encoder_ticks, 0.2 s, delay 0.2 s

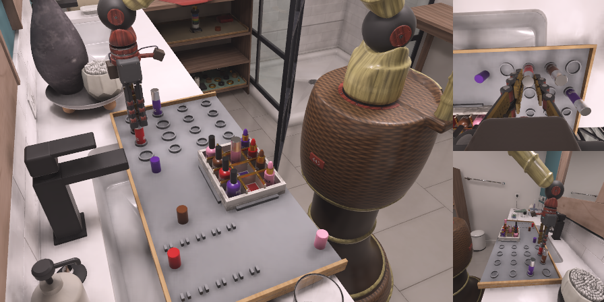R joints 21 28 25 74 0 53 -13, 656 -241 105, 0 0 -100, -14 -99 0, 23. Torso joints 249. Base. Camera 874 585 648, -40 -67 -63, -86 52 0
2290,2371,2330,2889,2051,2648,1899,23,249,0,0,2048

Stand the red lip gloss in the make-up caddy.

2268,2308,2326,2930,2050,2673,1921,18,249,0,0,2048
